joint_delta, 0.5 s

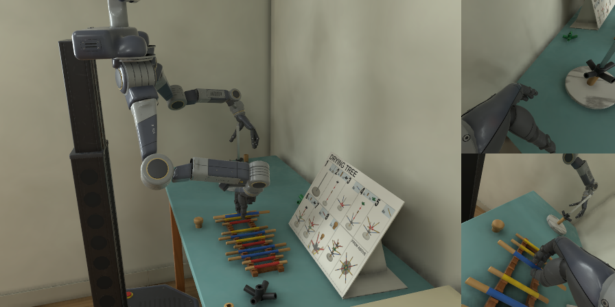R joints 68 34 -77 69 78 -87 -102, 397 -230 70, -1 12 -99, -9 99 12, 6, tips 16 37 125, 23 57 125, 6 57 126, -10 41 58, -21 40 52. L joints 52 54 -55 40 73 -77 -48, 525 394 127, -31 -19 -93, -86 48 19, 96, tips 15 12 123, 21 -106 124, 4 -106 125, -13 -107 122, -28 -104 102. Torso joints 690. Base. Camera 158 -1484 718, 15 94 -32, 99 -17 -3

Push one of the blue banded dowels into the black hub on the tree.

R448504524536500525571494t501509497i499495498m500495498r499503498l500501499 L500500500499500500499500 B500500500
